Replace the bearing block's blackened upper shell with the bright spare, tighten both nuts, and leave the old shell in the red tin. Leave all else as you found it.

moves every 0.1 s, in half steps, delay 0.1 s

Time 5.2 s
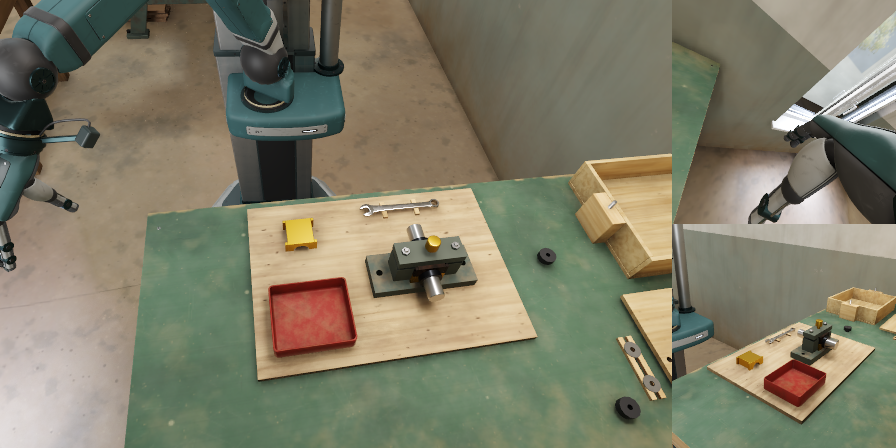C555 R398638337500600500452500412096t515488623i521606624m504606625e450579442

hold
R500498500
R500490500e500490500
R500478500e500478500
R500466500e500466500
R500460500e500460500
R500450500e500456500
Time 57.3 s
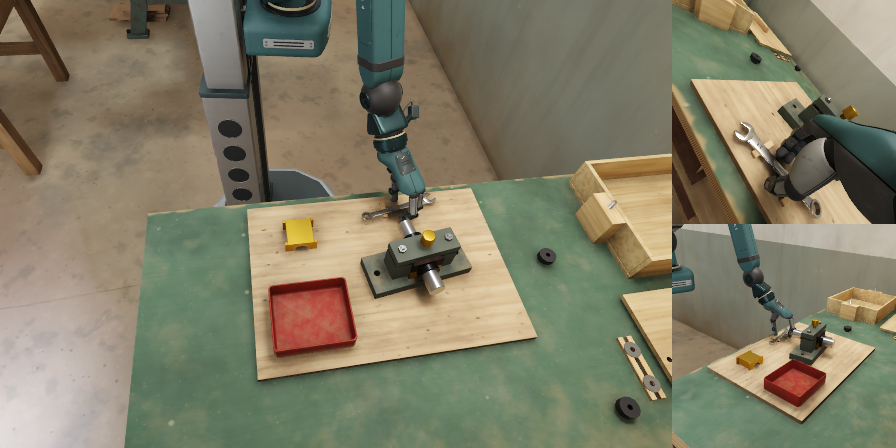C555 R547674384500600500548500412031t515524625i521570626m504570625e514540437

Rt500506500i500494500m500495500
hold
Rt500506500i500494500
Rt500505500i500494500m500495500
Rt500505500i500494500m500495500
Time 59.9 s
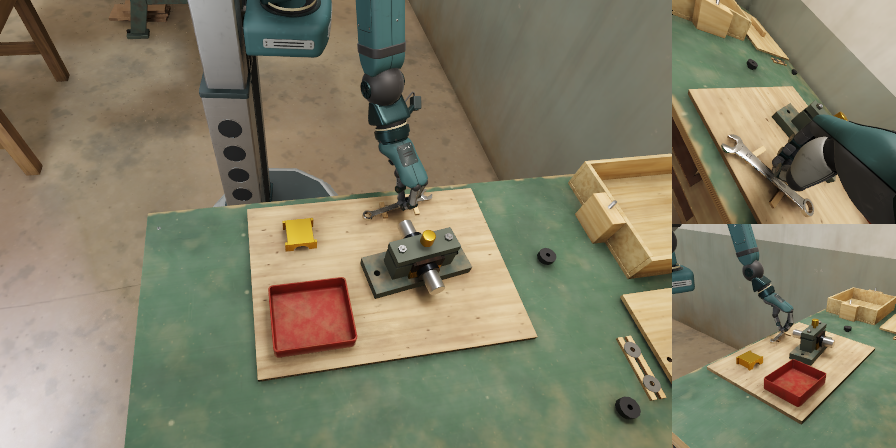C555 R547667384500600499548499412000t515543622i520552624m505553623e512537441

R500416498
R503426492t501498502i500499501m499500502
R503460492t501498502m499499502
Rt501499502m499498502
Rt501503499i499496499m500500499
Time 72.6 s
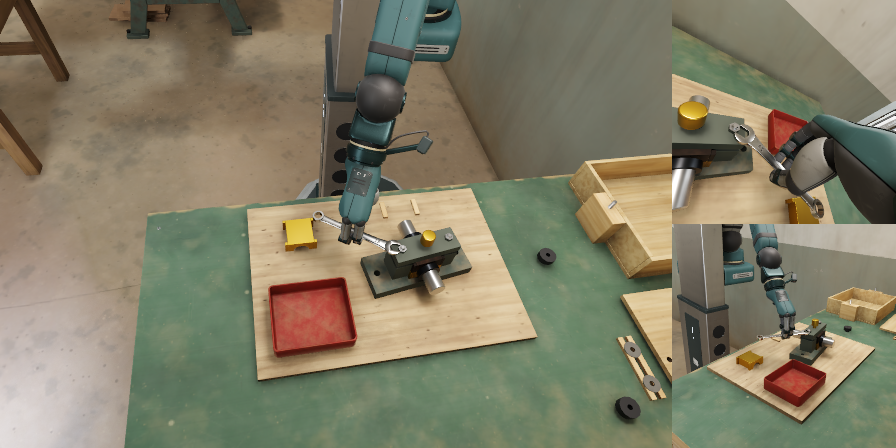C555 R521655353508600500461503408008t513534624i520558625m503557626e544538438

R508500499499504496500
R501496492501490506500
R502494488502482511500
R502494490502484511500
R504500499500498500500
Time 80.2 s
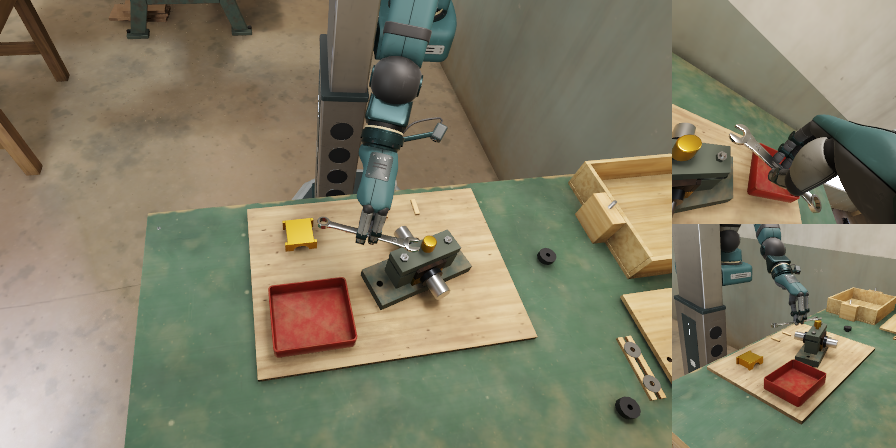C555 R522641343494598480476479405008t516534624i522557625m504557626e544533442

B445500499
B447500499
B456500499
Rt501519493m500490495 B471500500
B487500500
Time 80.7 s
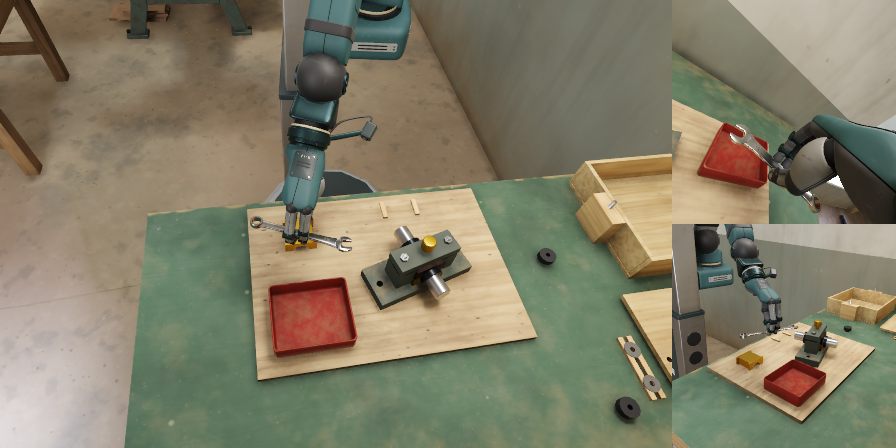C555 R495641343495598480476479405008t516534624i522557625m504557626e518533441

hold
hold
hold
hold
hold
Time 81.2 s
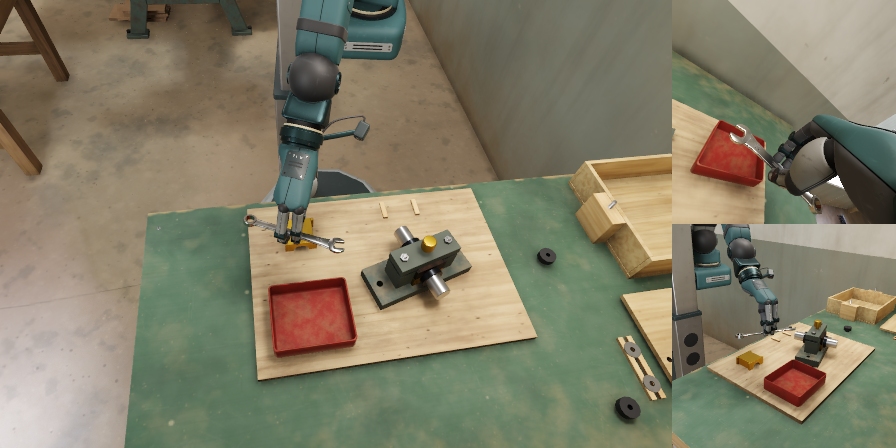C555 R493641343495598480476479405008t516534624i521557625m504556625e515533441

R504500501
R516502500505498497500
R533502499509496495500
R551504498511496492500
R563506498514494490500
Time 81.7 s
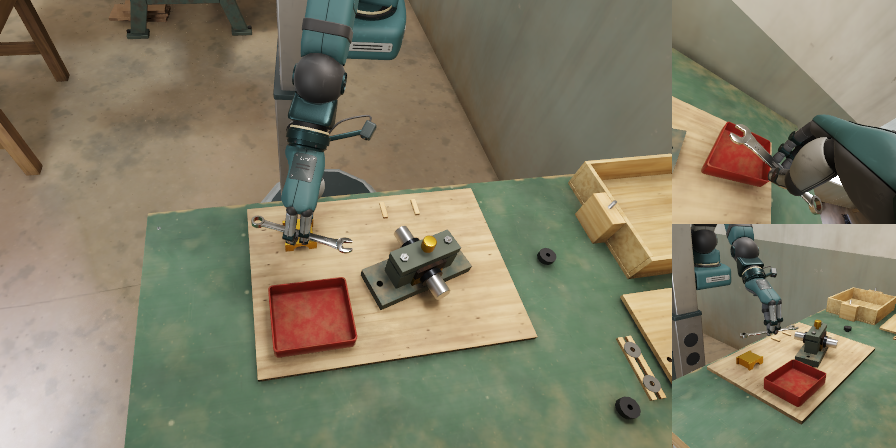C555 R498642343497599484477483404008t516534624i521557625m504556625e516533441

R569508498516494490500
R569512498518494491500
R561522499515494492500
R551534498513496494500
R531540499
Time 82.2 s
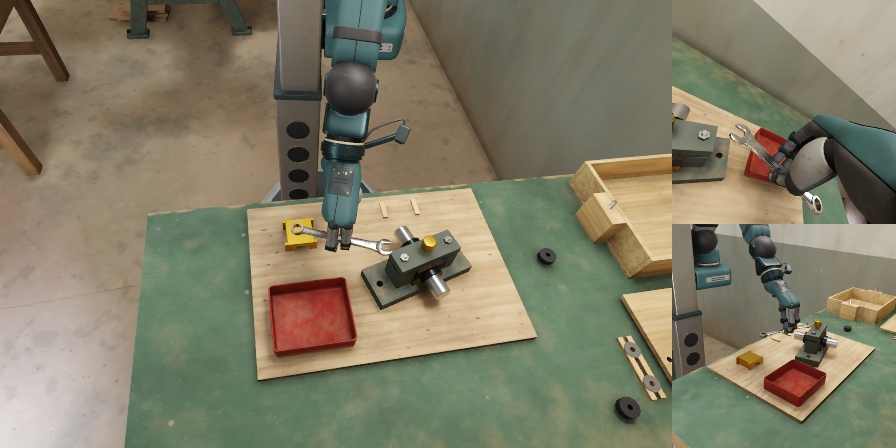C555 R514646343505600497481498402008t516534624i521557625m504556625e521534439

R512538500
R504524501
hold
hold
hold
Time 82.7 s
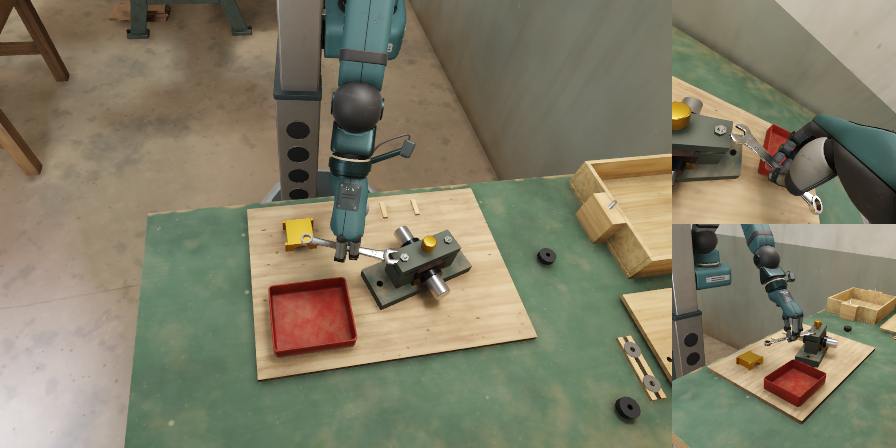C555 R517652343506600500481501402008t516534624i521558625m504556625e522538434

R502504500497496504500
R504508501495492505500
R508512501
R510512502
R510508502
R510502502
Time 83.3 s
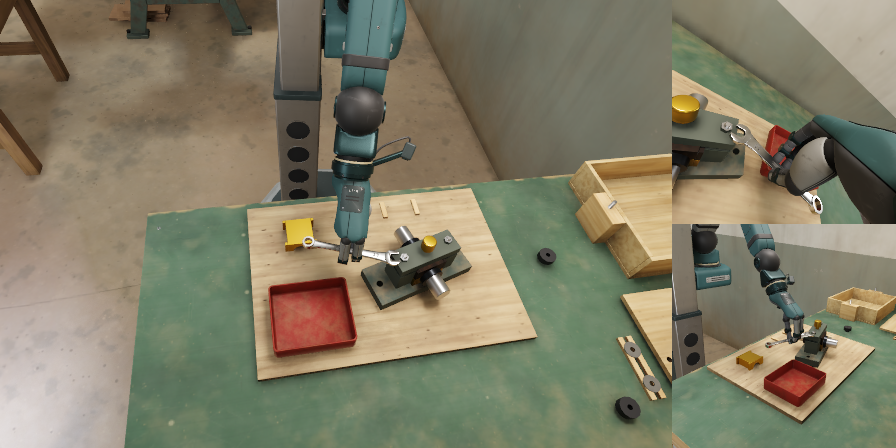C555 R518654343504600498485498401008t516534624i521558625m504556625e523538434

R508500499500500500500
R507500497500498500500
R505498495499494504500
R505496495499490506500
R504498501500498502500
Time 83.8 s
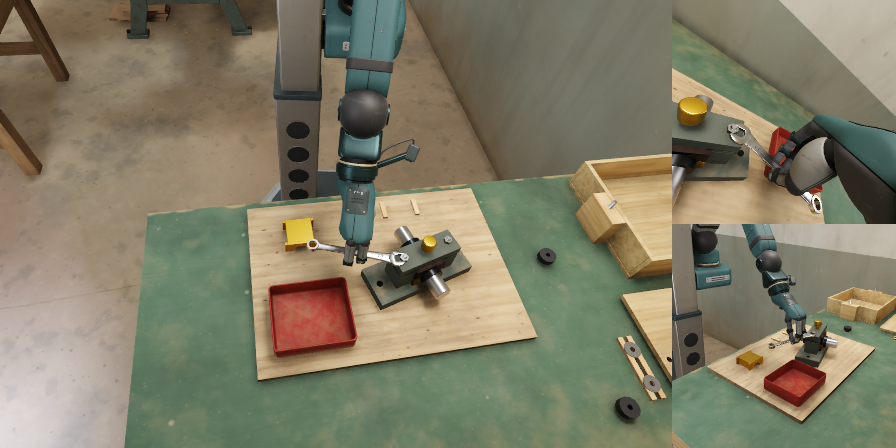C555 R520655342503600498487498401008t516534624i521557625m504556625e523539433

R505502507501510492500
R504506511502516488500
R504506511500516488500
R503500505501504496500
R503494494499490506500
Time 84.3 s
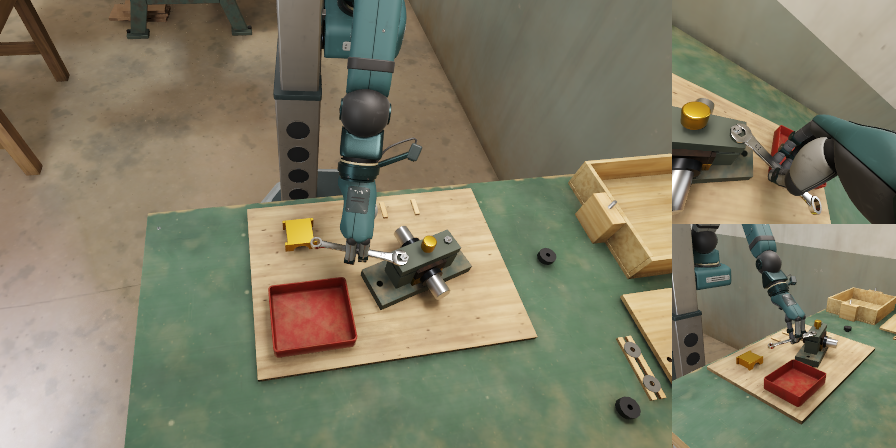C555 R522656344508600498481499402008t516534624i521557625m504556625e524539433

R504492488500482512500
R504494488500484512500
R504500499500498500500
R505504507499512492500
R503504507500512490500
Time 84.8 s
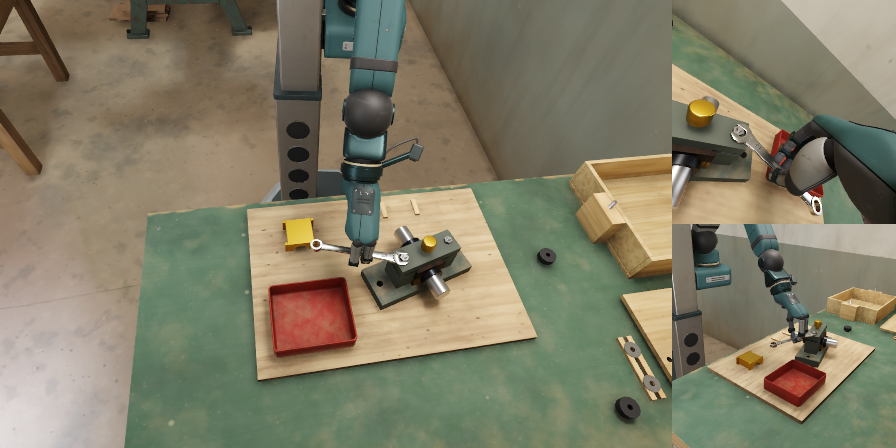C555 R522655343503600498489498401008t516534624i521557625m504556625e524539433

R501502504501506496500
hold
hold
R502496500499490508500
R504492501498480514500
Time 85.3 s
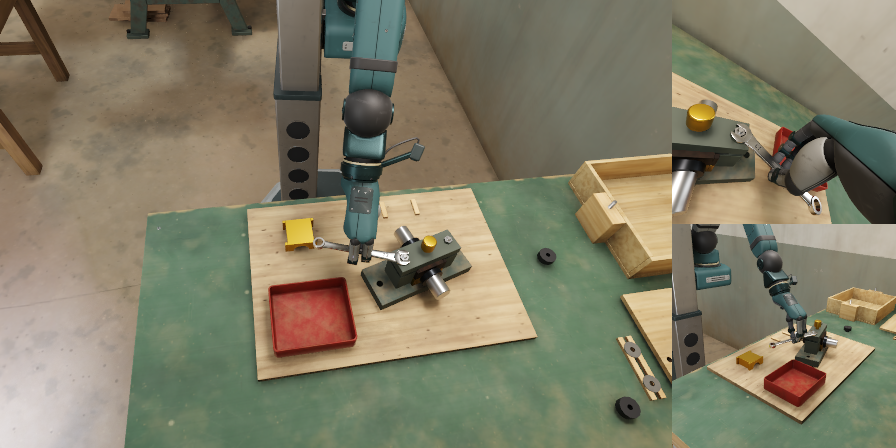C555 R523655344507600498483499401008t516534624i521557625m504556625e524539433

R504488501499474520500
R506486501501472520500
R506486501501472520500
R506488501501476518500
R506492501500484510500t497519493i499488496m501493496
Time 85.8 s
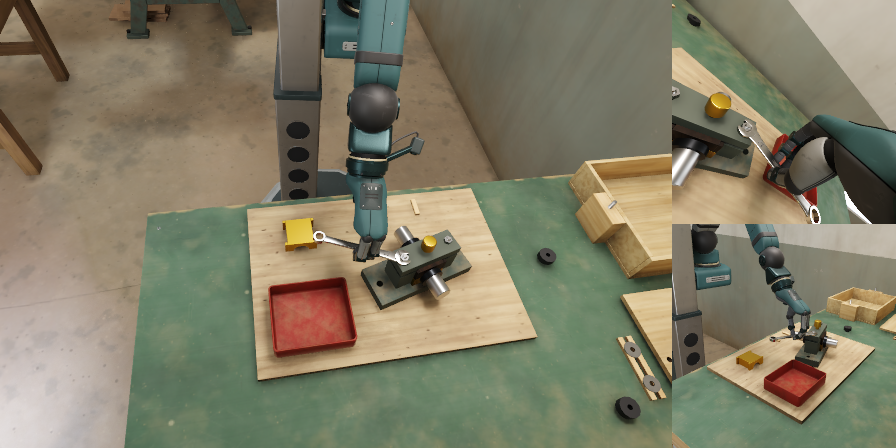C555 R523653343492600497505497400008t518534624i521559625m504555625e525537435

R504496501
hold
hold
R503498466492504497500
R504498434487508494500
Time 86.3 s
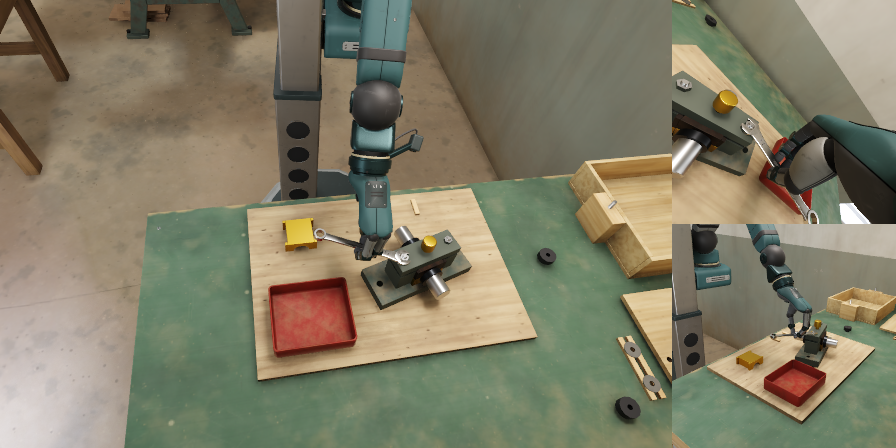C555 R523652343487599496512498401007t518535624i521559625m504554625e526537435

R505498438489508492500t496520492i500491496m500495497
R508498461493504495500t499522492i500495498
Rt503522492m500491495
hold
Rt507520493m500488495
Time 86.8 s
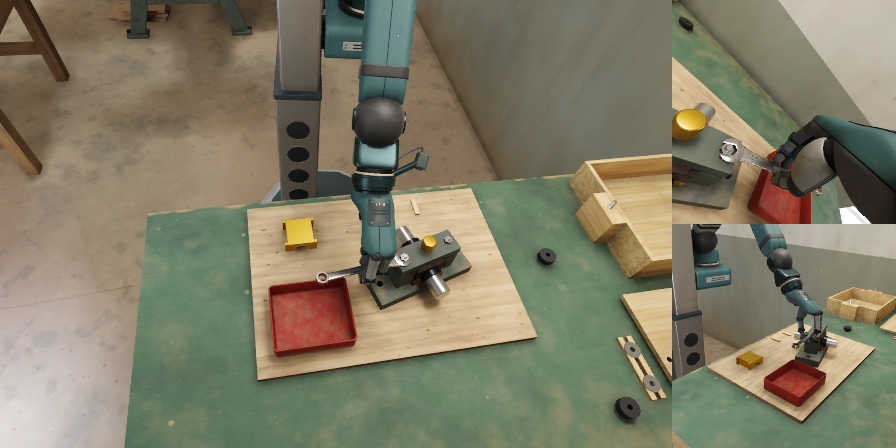C555 R524651333491599490507491401008t510533624i521555624m504559625e526541431

R500502498
hold
Rt508521493m501487494
R498500502
R495502503
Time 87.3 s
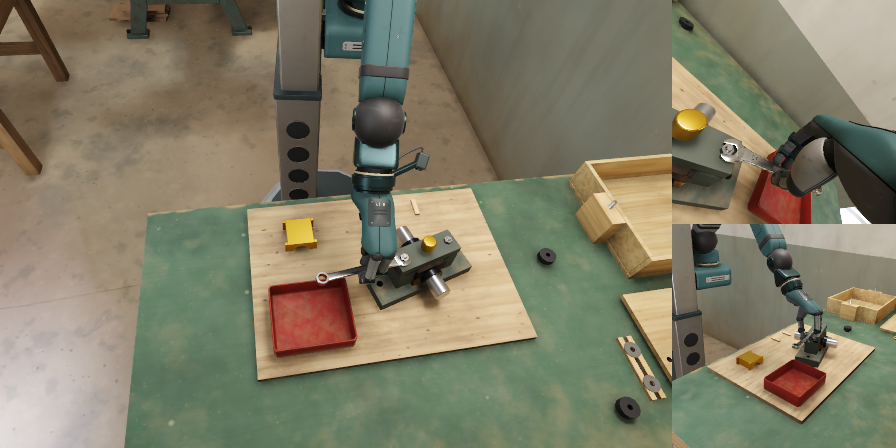C555 R525651333491599490507490401009t510533624i521555624m504559626e526541431

R495500505502500500500t509521493
R493500503
R492500499500502500500
R491500495
hold
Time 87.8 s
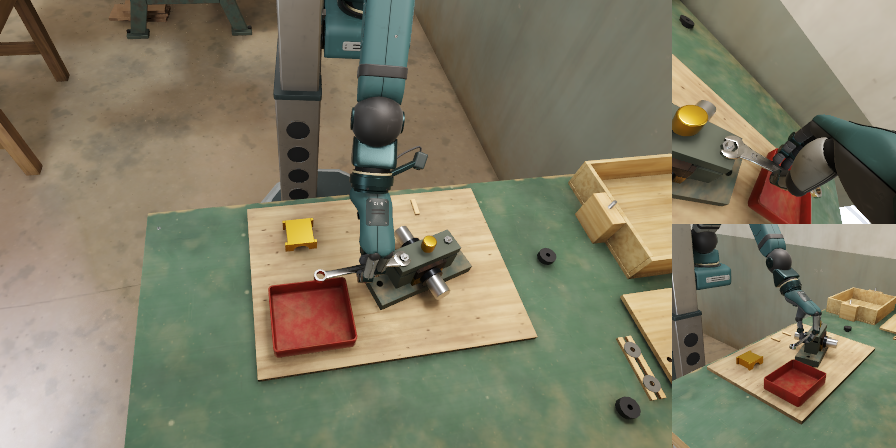C555 R524652333491599490507491401009t512533624i521555624m504558626e526541431

Rt509521492
hold
R496500499
hold
R496498499500500502500
R496496499497496504500
R496494499497492508500
R496492499495490509500
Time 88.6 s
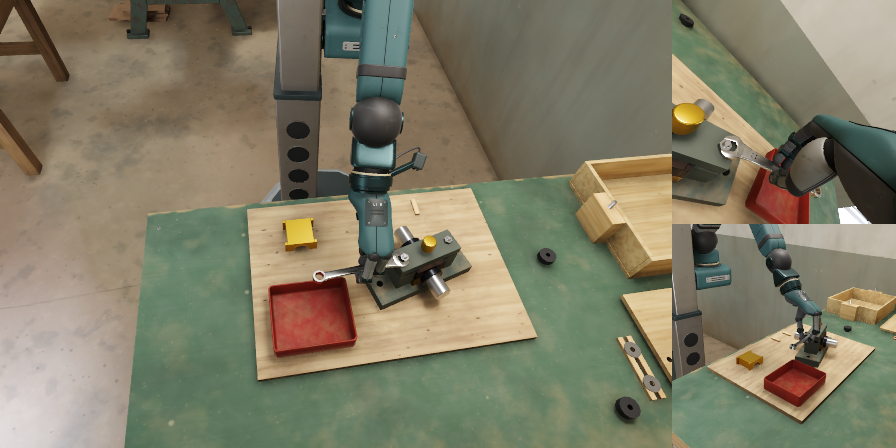C555 R523651333489599490509491401009t514533624i521555624m504558626e525541431

R496490497494488511500t508522492
R498492500496488512500t499511496i499493497m500497500
R498494500497490510500i499491496
R496496499t497494504i500499501m500503504
Rt498495504m500503503
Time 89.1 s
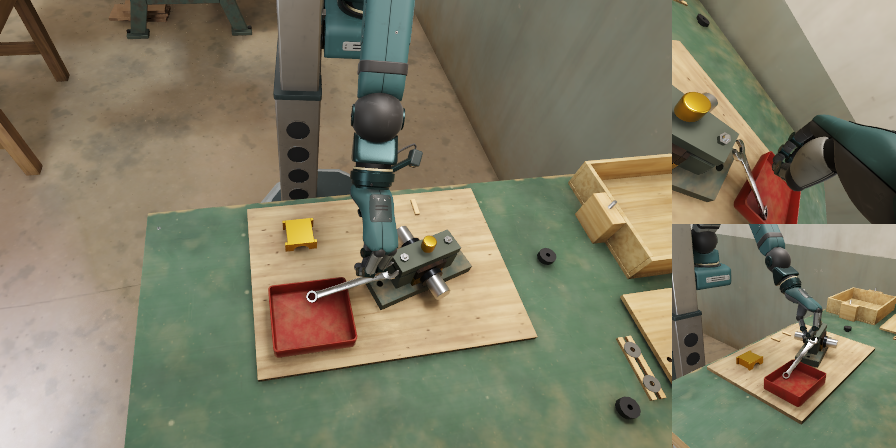C555 R522649333482597484519488403000t517546620i521555624m504548622e526540432

hold
Rt499501501i500496500
hold
Ri500497500
Rt499494502i500509503m500496496
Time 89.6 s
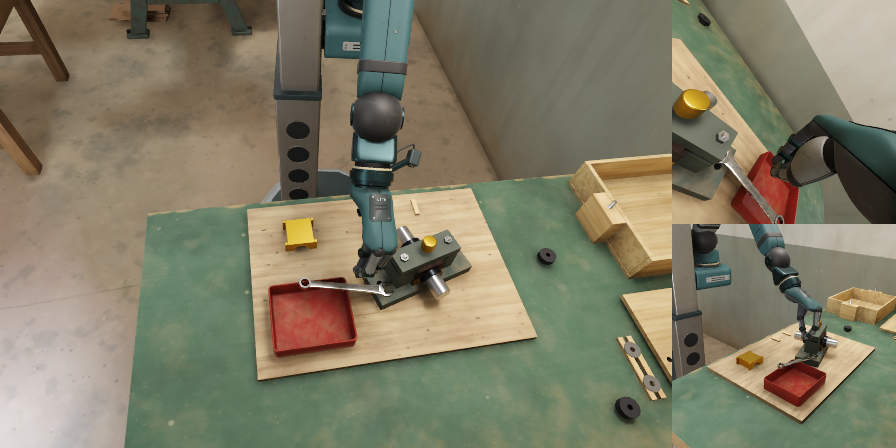C555 R522649332481597484520488403000t515541624i521553625m504551625e526540432

Rt500478503i500523504m501488481
Rt501465502i497538501m502488463
Rt501458498i497541496m502496460
Rt500466496i495528496m501504470
Ri496518496m500505485
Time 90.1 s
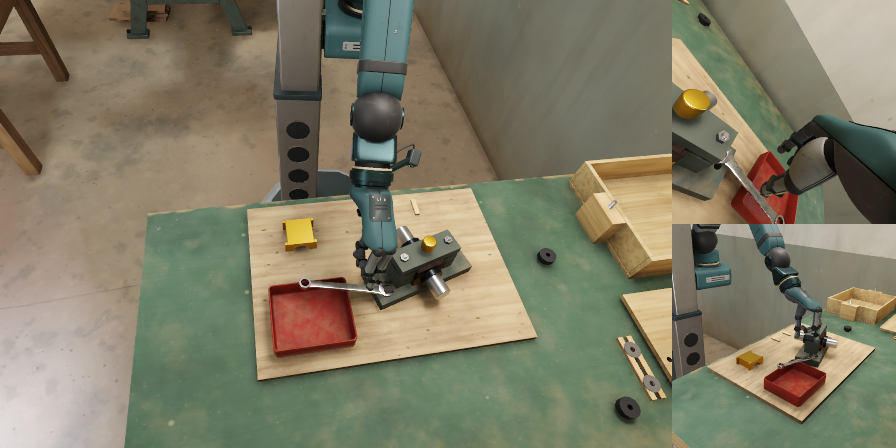C555 R522649332481597484520488403036t516511627i519585629m506538590e526540432

Rt500489497i497511496
Rm500501498
R500502500t500510501i499492501
R496510499502504498500t500515499i500488500
R492520499505506495500t500516496
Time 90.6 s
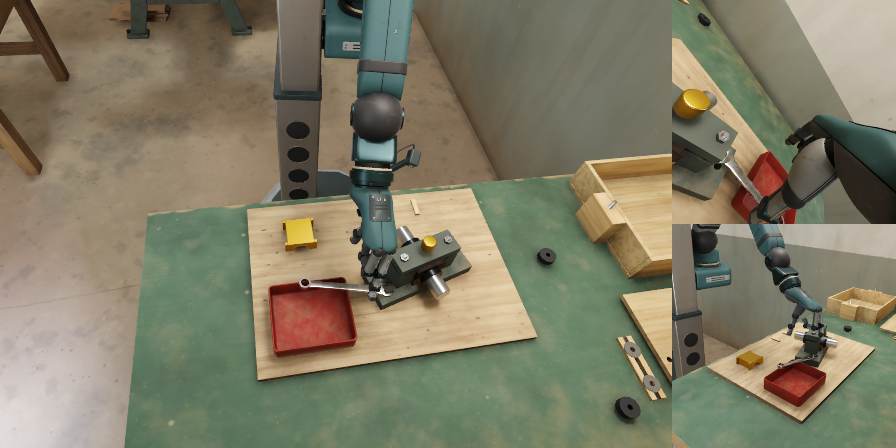C555 R522649332481597484520488403066t515490623i515600626m506543575e526540432

R490524498505508493500t500513490
R490526498505508493500t500513484i500494489
R490526498505508495500t500511486i500489482
R490528498505508495500t501512491i501489484
R490528498505510493500t501510497i501491491
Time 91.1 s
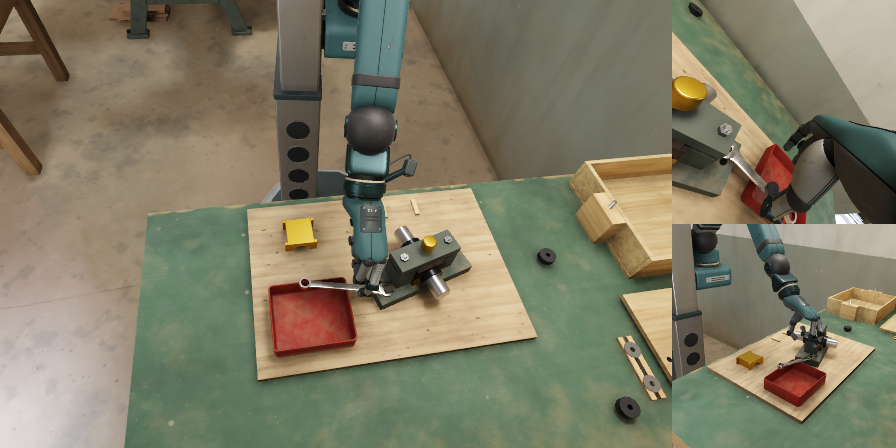C555 R520655332485598489513491401033t516515610i515582617m506543575e524544429

R490526498505510493500t501505500i502490498
R490524498505508495500t500502500i500495500
R490522498505506497500i501495500
R494514501503504496500i500496500
hold
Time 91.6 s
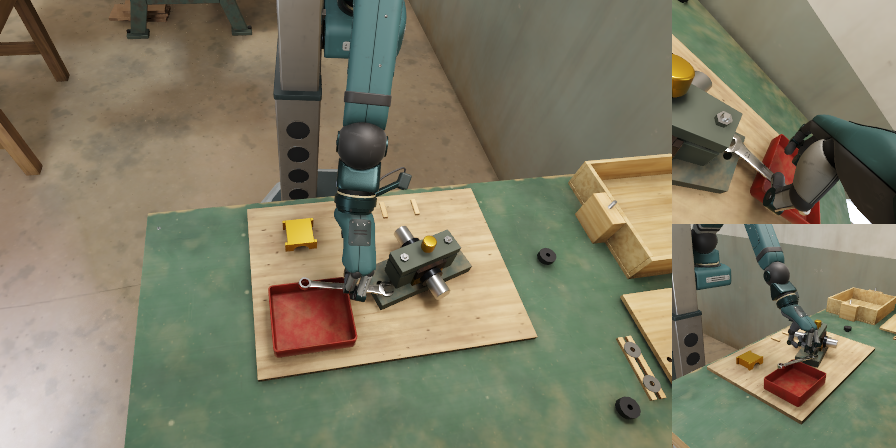C555 R518662332490599495505496400019t517523607i517570608m506543575e523548425

R500498500t501503500i500498500
Rt500501499i500498499m500500499
Rt500501500i500500499
Rt500501499i500498499
R500504500498498502500t500504500i500498500
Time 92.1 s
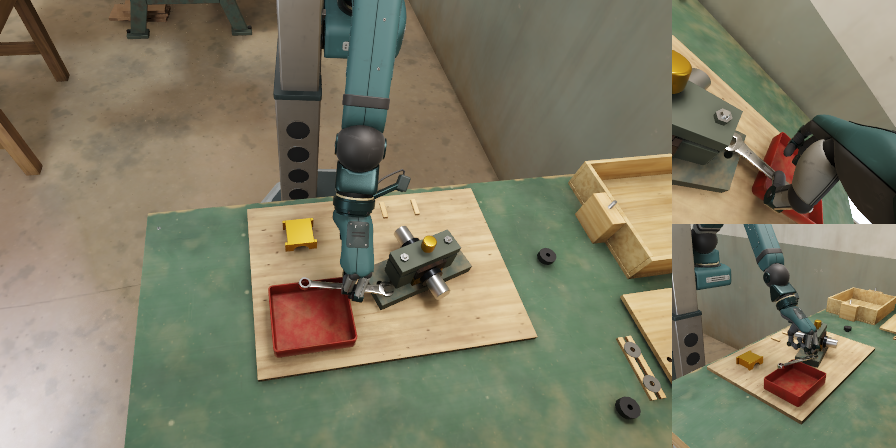C555 R517663332490599495504496400015t517525606i517566607m506543574e523548425

R500510500495496503500t501504500m500500501
R500516500495496503500t500501500i500499500
R500518502495496503500t501505498i501494498m500500498
R500520502493496505500t500500501i500499500m500501500
R502522502493496505500t501504499i501496499m500500498
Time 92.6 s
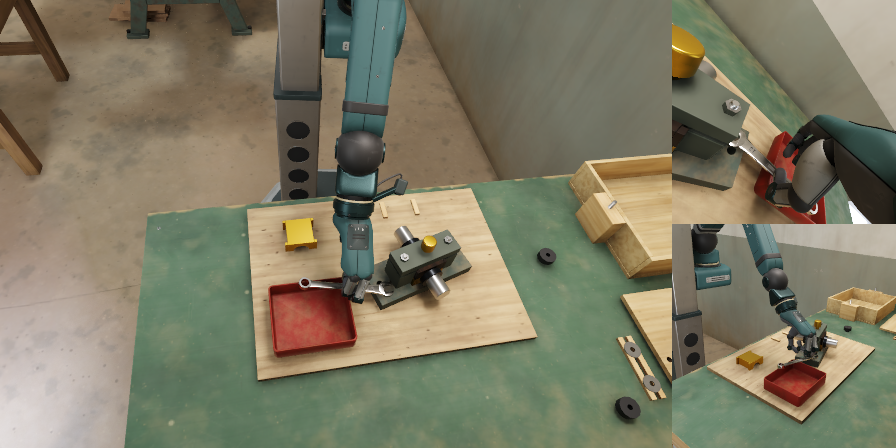C555 R517666332488599491507492401008t517530605i518562606m506543573e523550424

R502524500495496503500t500500501i500502501m500500501
R500524500
R500518500
R500508500
R500502500
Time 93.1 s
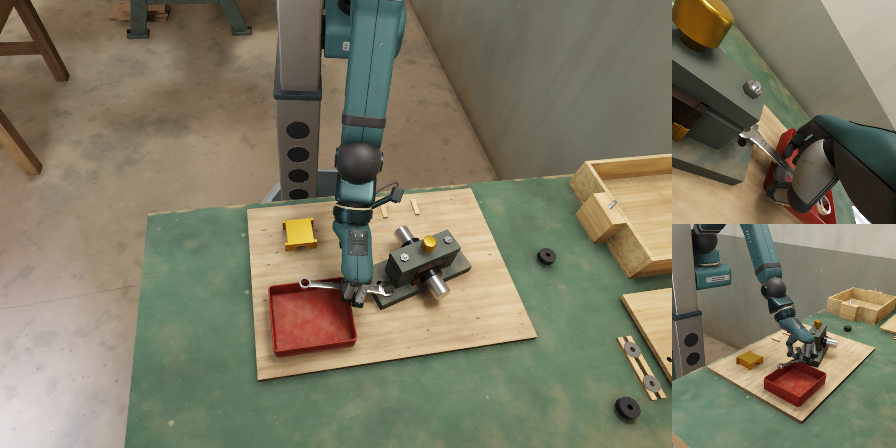C555 R517671332486598489509490401008t518531606i518563607m506543574e523553422

hold
Rt500500501i500499501
Rt500504501i500496501
Ri500495500
Rt499504500i500495500
Ri500495500
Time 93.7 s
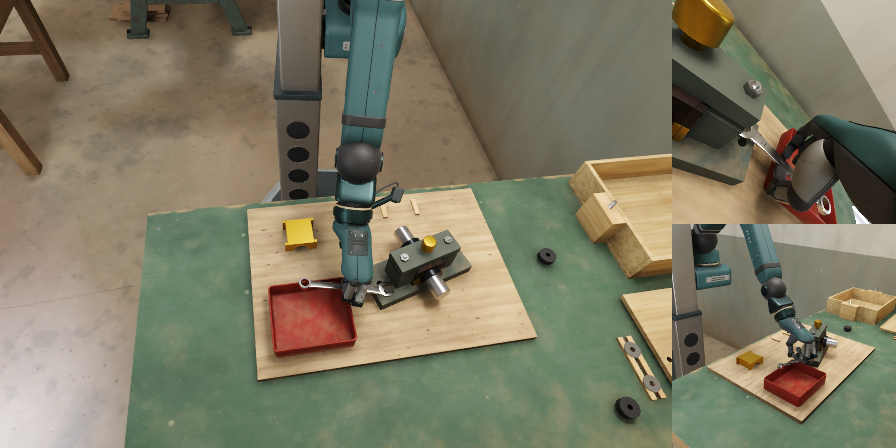C555 R517671332486598488509490401004t518533607i518561608m506543574e523553421

Rt499499499i500499499
Rt500501498i501497498m500500498
Rm500500497
Rt501503499i501497499m500500497
Ri500497499m500500497
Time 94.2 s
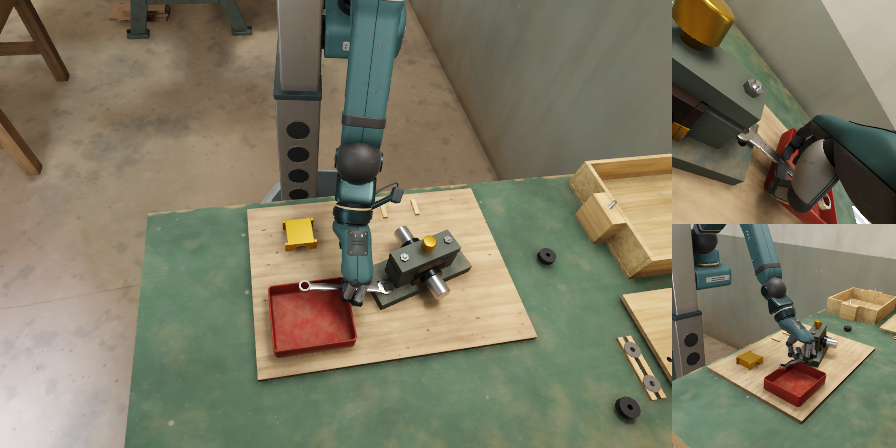C555 R517671332486598489509490401002t518534606i519558607m507543572e523553421

Rm500500497
Rm500500497
Rt500503499m500500497
hold
Ri500496499m500501498
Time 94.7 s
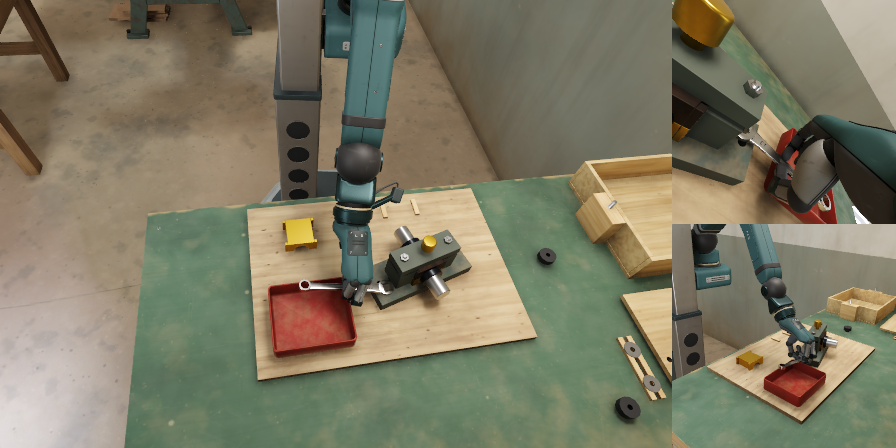C555 R517671332486598488509490401002t518534606i518558607m507543567e523553421

hold
hold
hold
hold
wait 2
R498498500m500500501
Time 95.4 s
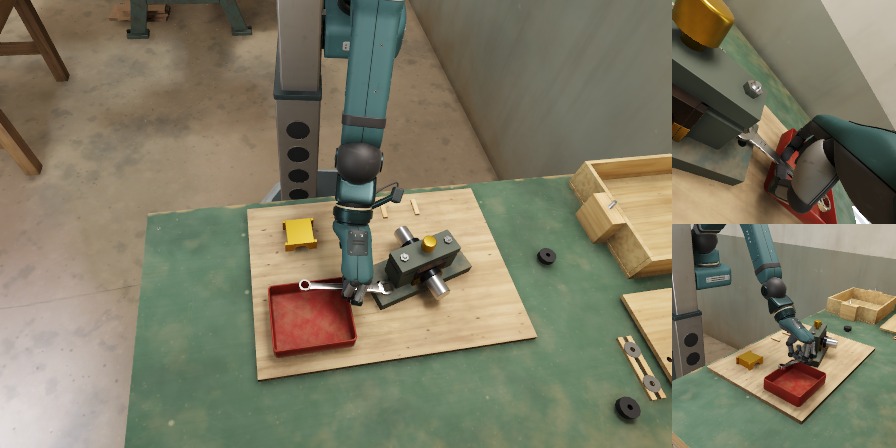C555 R517671332486598488509490401002t518534606i518558608m507544566e523553421

R498492500i501496498
R494486499m500499502
R492482499m500500501
R488478498498502500500m500500499
R488476498
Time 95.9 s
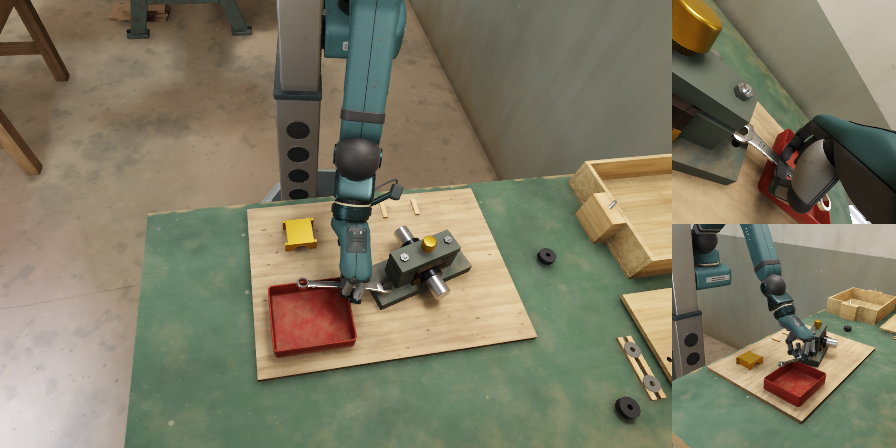C555 R516668332486598488509490401002t518534606i519557608m507544567e522552422

R492484499
Rt501503499
Rm500500501
hold
R500498502t500505498i500496498m500500502
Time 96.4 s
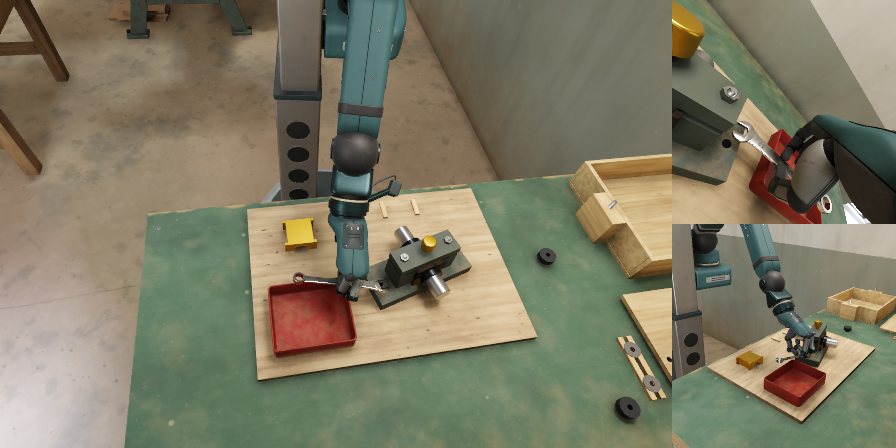C555 R515666331486598488508489401002t518534607i519557608m507544566e522550424

R492498513502502498500m500500501
R484498526503506496500i501495498
R475498545503510496500t500506497i501495497m500500499
R471496558503512494500
R475498569503514494500t501508497i501493497m500500498
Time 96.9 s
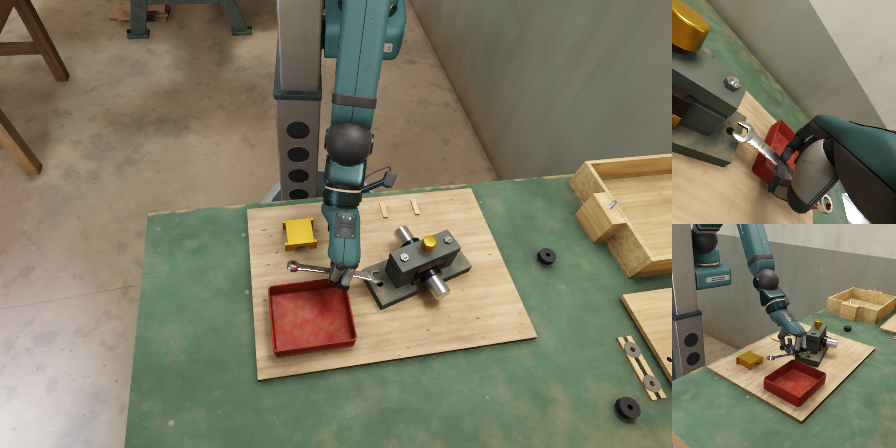C555 R511665338487599490503490401002t518534607i519557608m507544567e521547426

R483500574505512495500
R488502577505510495500
R492504580505510495500t501509495i502492495m500501498
R496506580505510493500
R500504579505510493500
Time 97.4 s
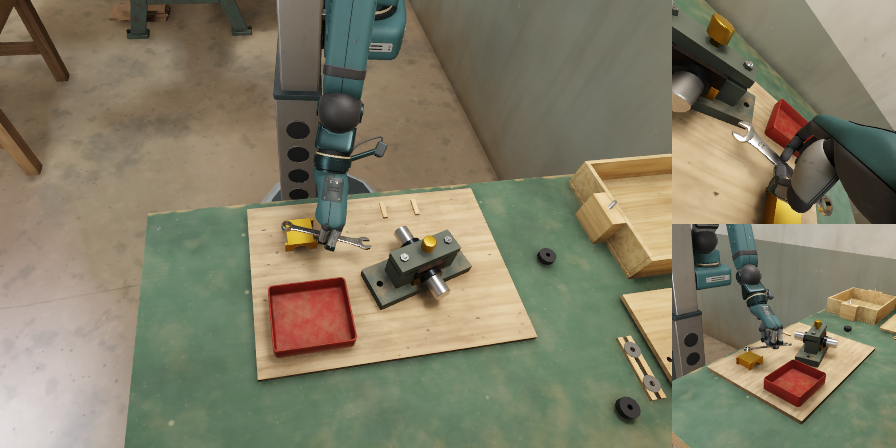C555 R508666358492599494492494400002t519534607i519556608m507545565e518540433

R515506573505506495500
R532508566505502495500
R551508550505496495500
R566510534505490497500
R575510524505486497500
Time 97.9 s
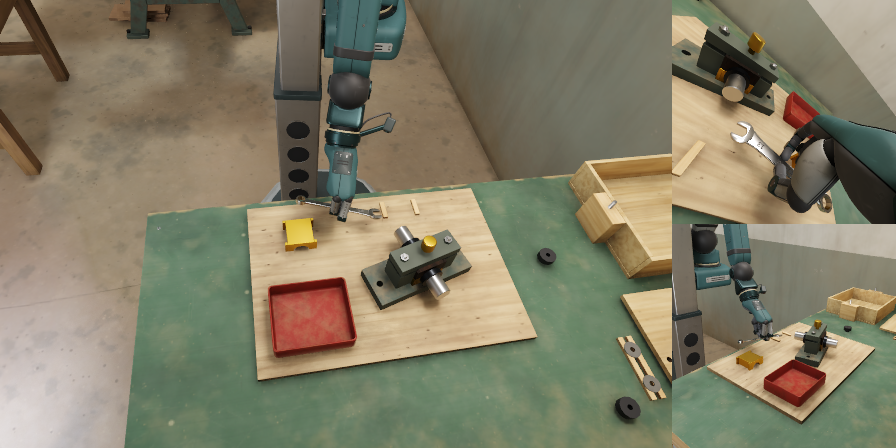C555 R516668374497600498491498400002t519534607i520556607m507545564e520535438

R580510520505486497500
R580508520505486497500
R580508520505484497500
R580508520505484497500
R578510518505484497500
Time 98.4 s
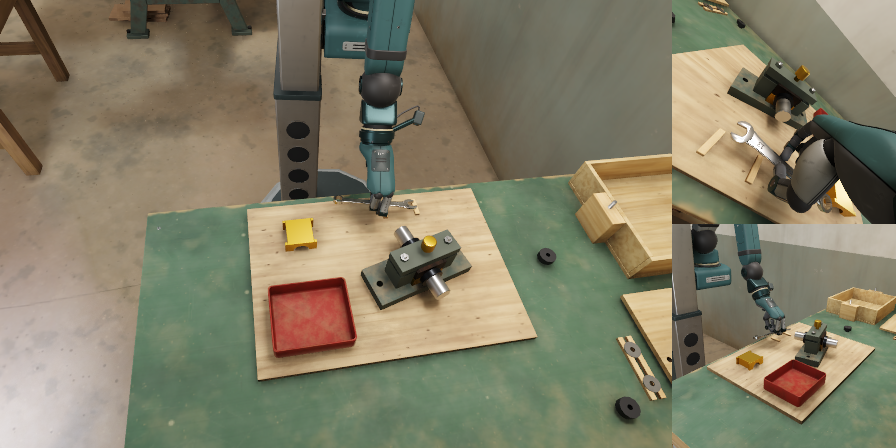C555 R535670380499600501504501400002t519534607i520556607m507545564e529534438

R567508514505486497500
R553506512504490499500
R533502507502494498500
hold
hold
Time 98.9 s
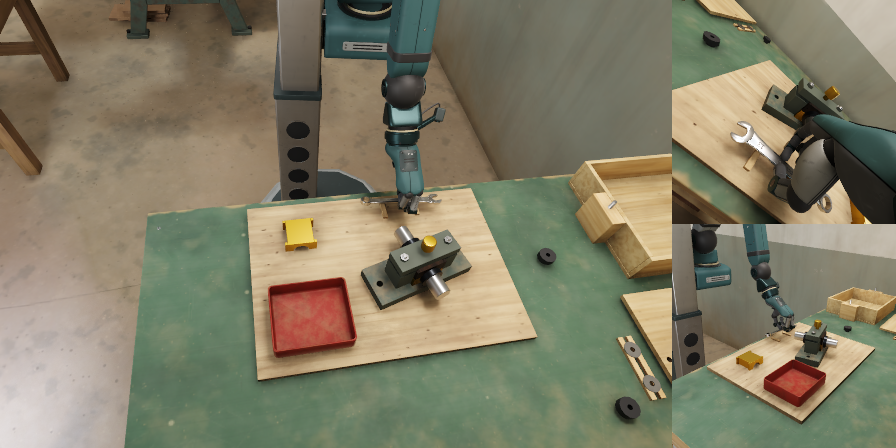C555 R548672383500600504513504401002t519534607i520556607m507545564e536535438

hold
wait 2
R500512500500502498500
R498524500501504496500t501510494i500493497m500500499
R498526500502504498500
R498522500500502498500
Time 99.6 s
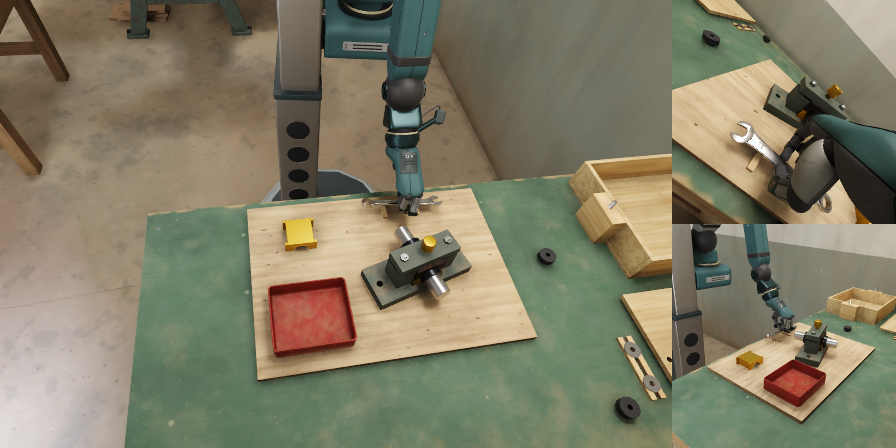C555 R548674383501600504512504401002t519534607i519556607m507545564e536537436

Rt501508496i501495498
R500504500t501505497i501498499m500500501
R500500500500500500500m500499503
hold
Rt500503498i500498499
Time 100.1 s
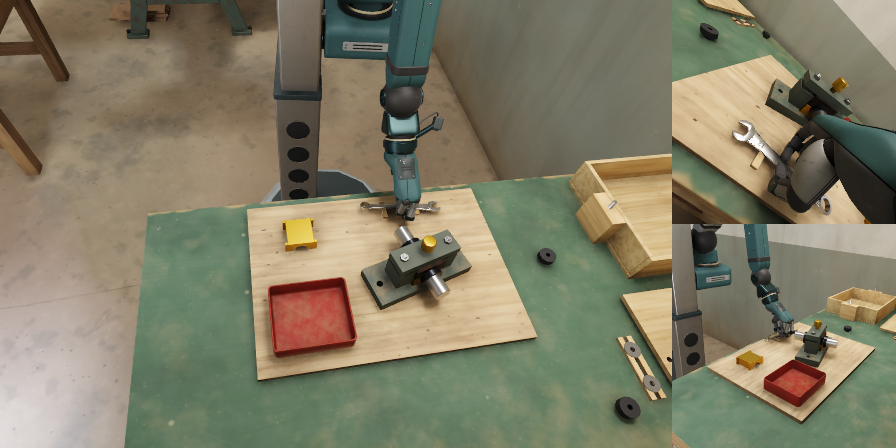C555 R548677383502600505511504401002t519534607i519557608m507545564e537539433

Rt500501500i500499500m500500499
Rt500499500i500501500m500501498
Rt500497500i500503500
Rt500495500i499505500
Rt498489500i498512500m500499504
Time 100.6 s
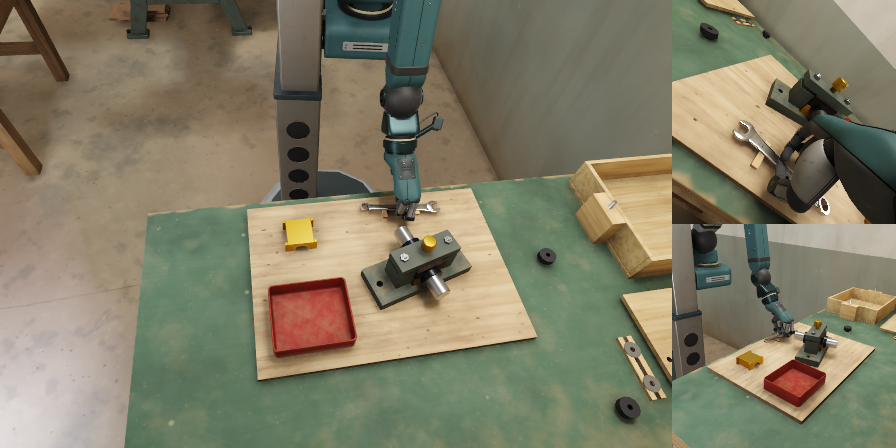C555 R548677383502600505511504401003t519533607i519558608m507545564e537539433

Rt498491500m500499507
Rm500498508
Rt499499499m500500506
hold
Rm499500502
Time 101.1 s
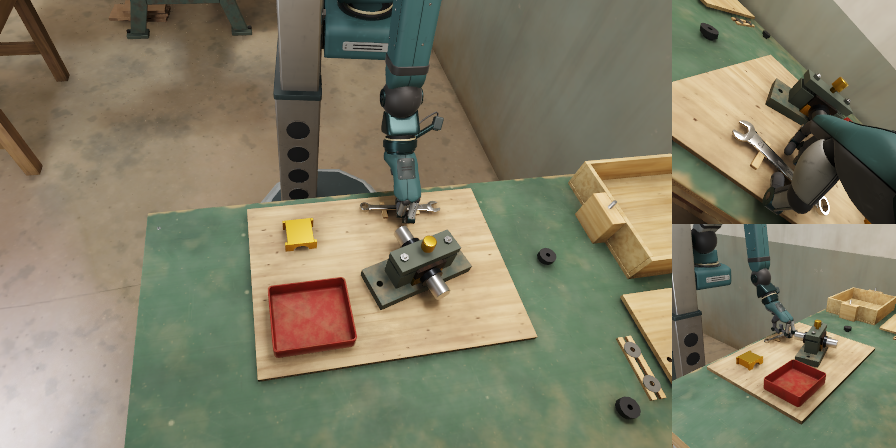C555 R548677383502600505511504401018t517523607i517570608m507543572e537539433

hold
hold
R500478500
R500452500
R500428500
R500418500
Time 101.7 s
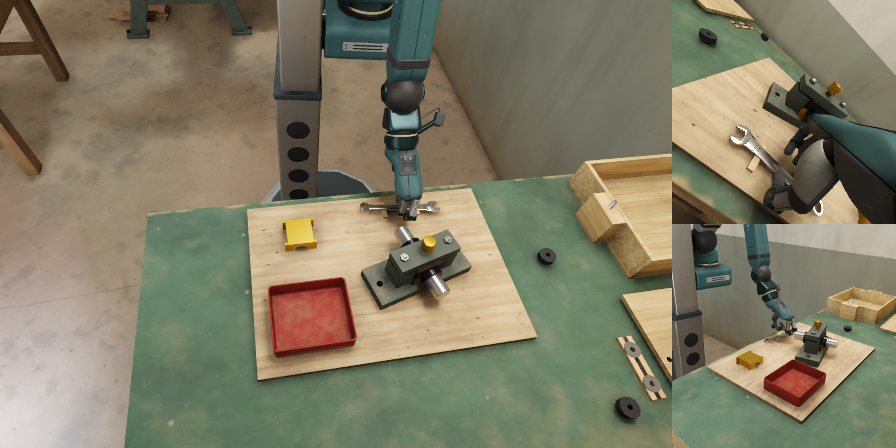C555 R548673383502600505511504401018t517524606i517570608m506543574e536535437

R500410500
R502406498500500500500
R513418496492496499500
R524438491484492500500
R532462489480490499500
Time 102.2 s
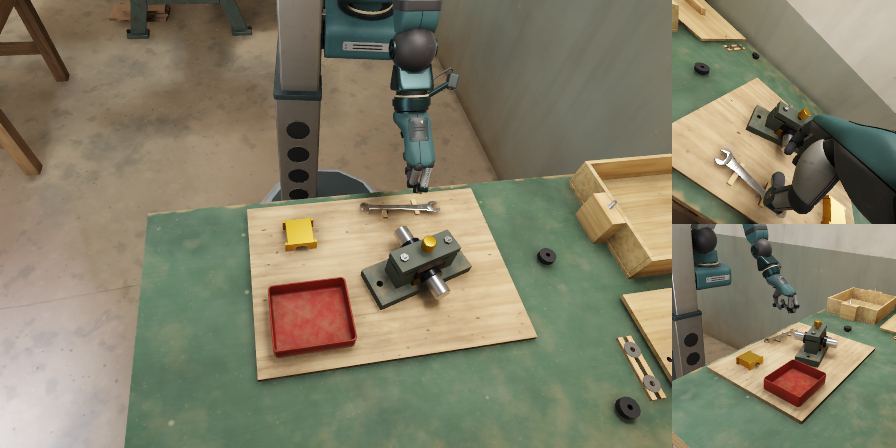C555 R548650383502600502511502401018t517524606i517570608m506543574e534523456

R534478487478490499500
R530486488480490499500
R526490490482492499500
hold
R506500499496498499500
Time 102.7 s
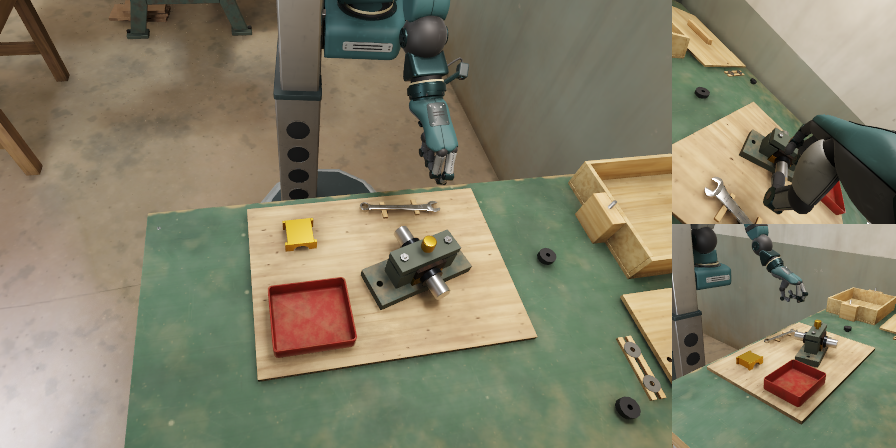C555 R556644379503599485520484403018t517524606i517570608m506543574e535521459

hold
hold
B499500500
B492500500
B480500500
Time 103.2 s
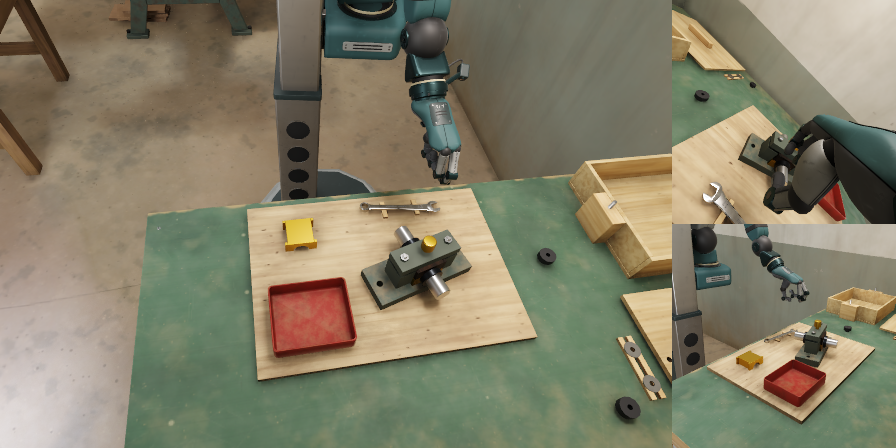C555 R557644379504598483521483404018t517524606i517570608m506543574e535522459

B465500500
B452500500
B443500499
B438500499
B438500499
